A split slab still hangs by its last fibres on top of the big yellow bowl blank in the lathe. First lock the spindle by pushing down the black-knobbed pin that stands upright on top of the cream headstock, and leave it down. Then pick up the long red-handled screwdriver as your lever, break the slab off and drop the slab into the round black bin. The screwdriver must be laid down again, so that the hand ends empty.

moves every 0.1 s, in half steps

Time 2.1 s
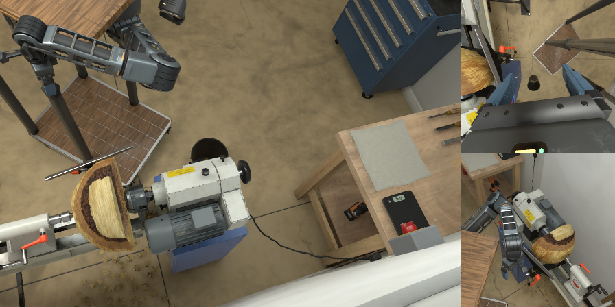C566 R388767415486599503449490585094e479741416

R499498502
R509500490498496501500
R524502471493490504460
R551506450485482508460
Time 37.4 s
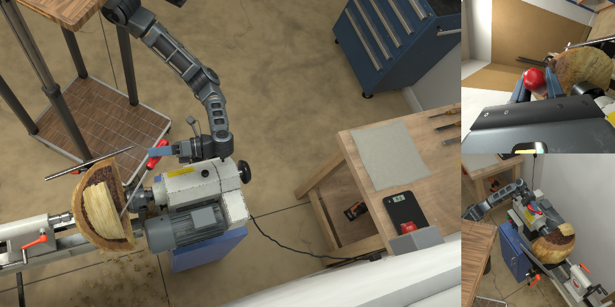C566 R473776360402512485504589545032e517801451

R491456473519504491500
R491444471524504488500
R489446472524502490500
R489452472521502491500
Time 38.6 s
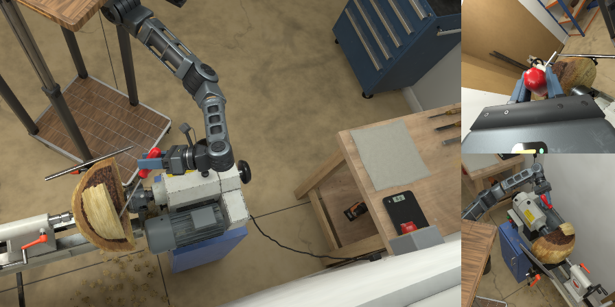C566 R469755344405532501522562575032e510765427

R487472474514502494500
R491484487
hold
hold
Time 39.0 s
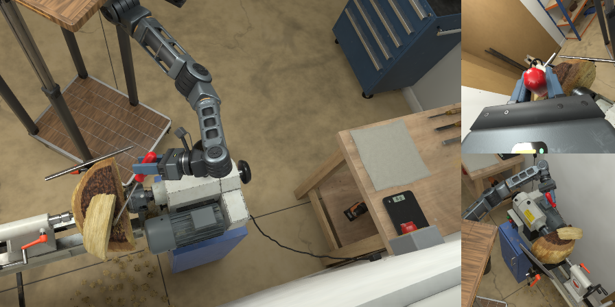C566 R468751340406534504524557579032e505758422

hold
R499496502500500500500
R502486507
R506468516
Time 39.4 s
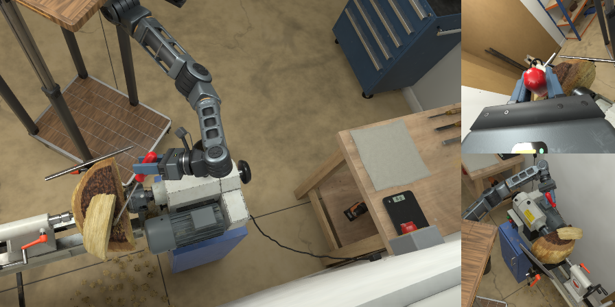C566 R468751340406534504524556579032e505758422

R512448524
R515438529
R520436534504498499500
R526440542516496500500
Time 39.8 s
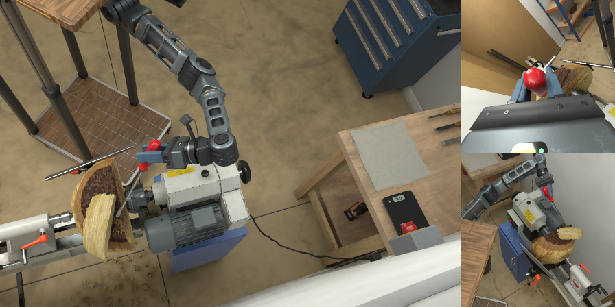C566 R471740345406535504524555580032e508753425

R530466550535490501500
R532504557554486500500
R537540562568482500500e553534556
R540558567575480498500e558536570
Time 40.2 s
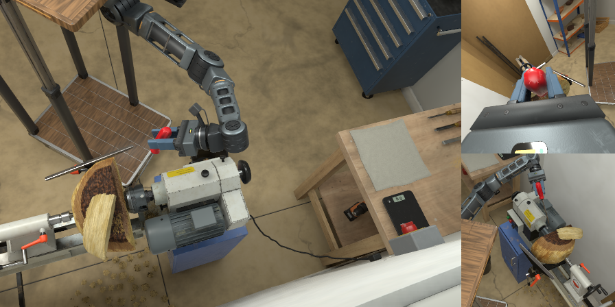C566 R478740356406533507515524596032e516755434

R547574571576480494500
R551582572577478490500
R558590568578476488500
R563596565576472488500
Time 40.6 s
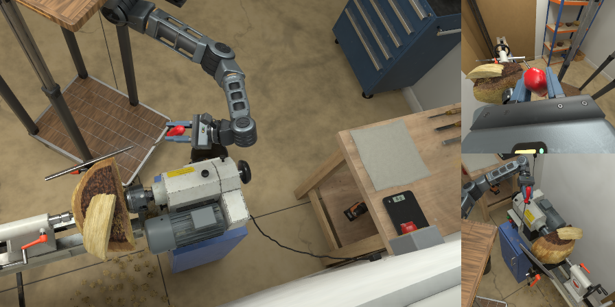C566 R489756371406533510499469595032e526762450

R568600562572470487500
R573600557570468486500
R576600554568464485500
R578602550564462484500e522502570
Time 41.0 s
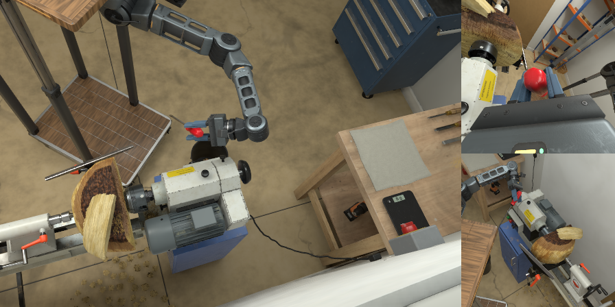C566 R504778383407537505475428564032e533767466

R578602548562460484500e518500563
R577600546560458485500e514504556
R575602545558456487500
R573608543557454489500
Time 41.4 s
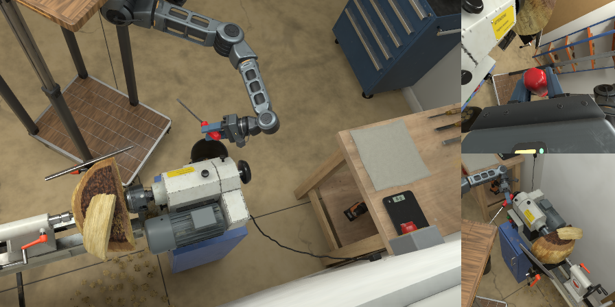C566 R520800393411545496455412518032e536768478

R571610542557452489500
R565612543555452488500
R559616541555450488500
R552620539555448490500
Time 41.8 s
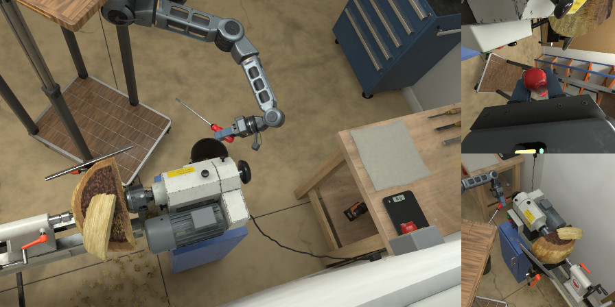C566 R534824402418555485452419466032e537772486

R548624538556448491500
R541626538558446491500e500520506
R532628534558444493500e498520501
R526628534558444491500e494524500
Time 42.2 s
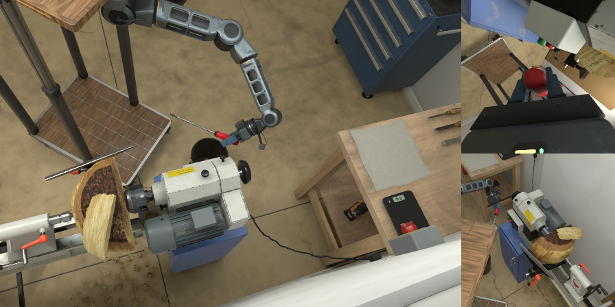C566 R543851410428566480471445421032e536777490

R520626532556444491500e493528494
R517624529556444491500
R511626528555444490500
R504626524551444489500
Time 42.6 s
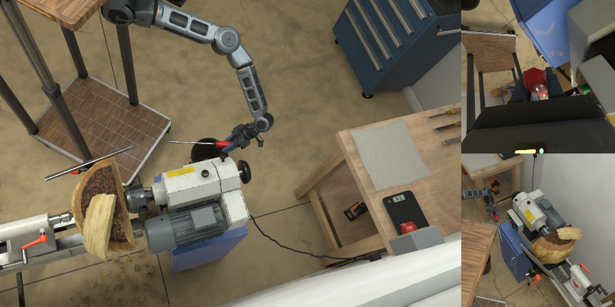C566 R547879416441579482506483402032e535783487

R499608510541454488500
R498574483525472492500
R498544454511488497500
R500530438502496499500
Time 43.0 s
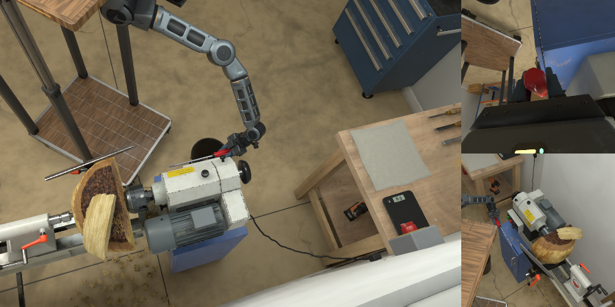C566 R547896414449585486529502404032e531792477

R497524441
R493522459499500496500
R488522476502500494500
R485522486502500492500
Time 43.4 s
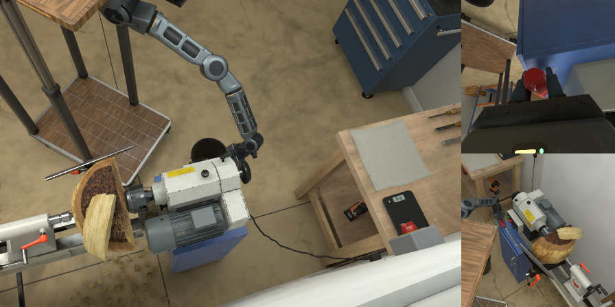C566 R546902405452586487529502404032e525798466

R488516491
R493506496
hold
R500498500501500496500
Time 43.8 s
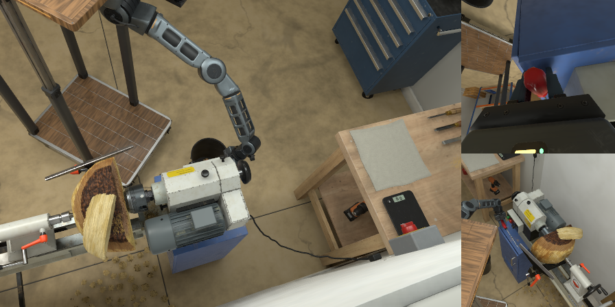C566 R545905403452587487529502404032e524800465

hold
R500498500501500496510
R500498500501500496506
hold
hold
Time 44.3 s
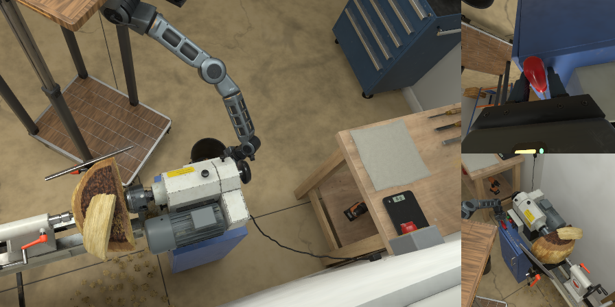C566 R545905403453587487529502404041e524800465

R498496499501500498511
hold
hold
hold
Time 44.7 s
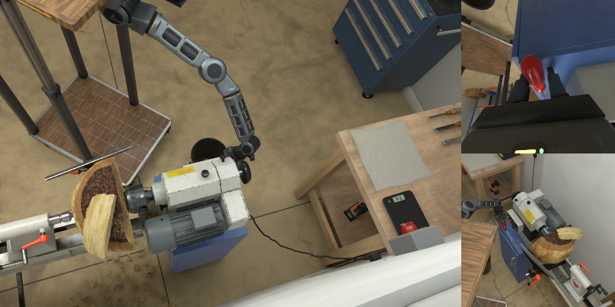C566 R545905403453588488529502404041e524799465

R499496502
hold
hold
hold
R499494498500500500493
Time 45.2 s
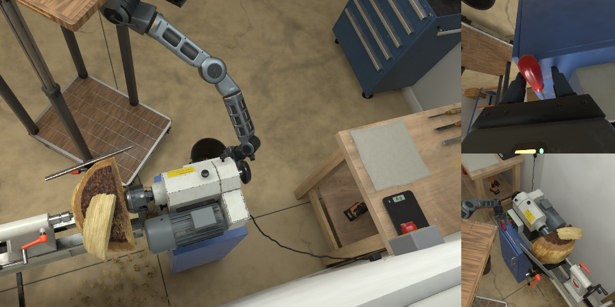C566 R545905403453588488529502404052e524799465

R500492494
R501488490
R501488488
R501488488
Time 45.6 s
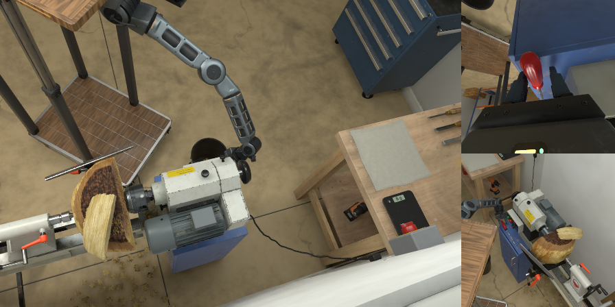C566 R546903401453588488529502404045e523799463

R501488490
hold
R499494498
hold
hold
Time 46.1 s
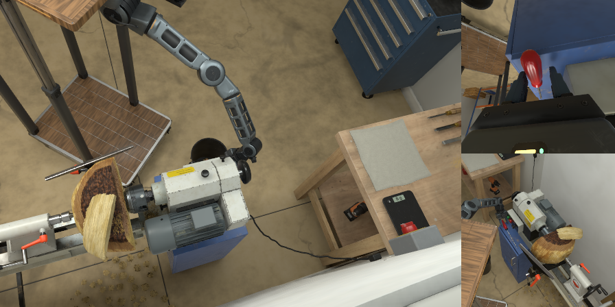C566 R546902400453588488529502404045e523799461

R509476506
R517454515
R523438529
R519434543
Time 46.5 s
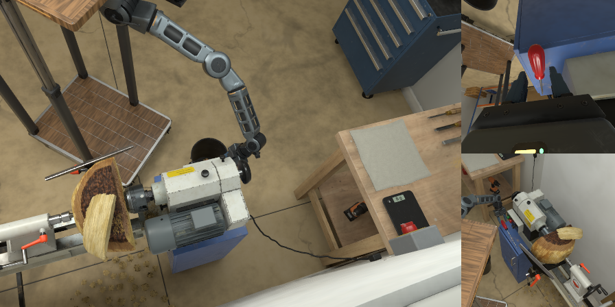C566 R550894404454588488529502404045e527793467

R514424554500504500500
R501414556502512501500
R485396539507526504500
R472376519511540505540
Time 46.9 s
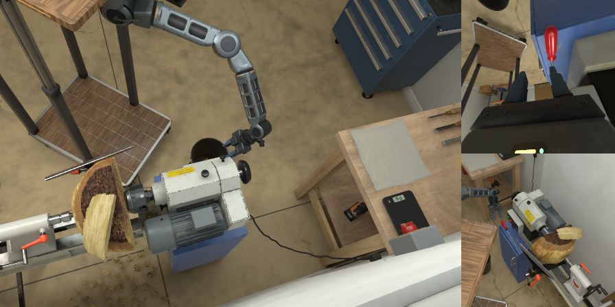C566 R549875413452587496517505402045e535777479

R469364508511546505540
R470360511510548503540
R471360509508546502540e498400479
R466362501503542503538
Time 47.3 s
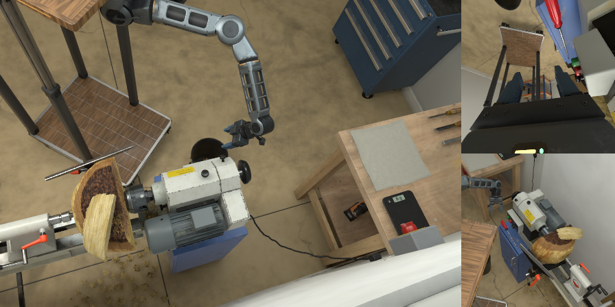C566 R544847415453586517485511402069e536756477

R458366488499540504500
R451372476493540504500
R439382458486538505500
R432394446482536503500
